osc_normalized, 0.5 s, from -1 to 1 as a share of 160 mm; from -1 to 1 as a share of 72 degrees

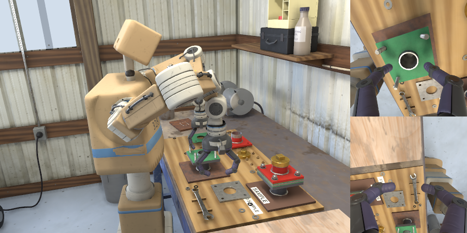R 301 -301 239, 0 0 -100, -100 1 0, 47, tips 0 -32 130, 0 31 131. L 297 151 143, 1 0 -100, 100 -8 1, 65, tips 0 40 146, 0 -41 146. Base. Camera 171 -1174 740, 1 95 -32, 100 -3 -7

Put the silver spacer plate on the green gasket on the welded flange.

[0.000, 0.000, 0.000, 0.000, 0.000, 0.000, 0.25, 0.000, 0.000, 0.000, 0.000, 0.000, 0.000, 0.000, 0.001, 0.028, 0.000, 0.000, 0.000, -0.05, 0.000, 0.014, 0.003, 0.000, -0.016, 0.006, 0.000, 0.000, 0.000]
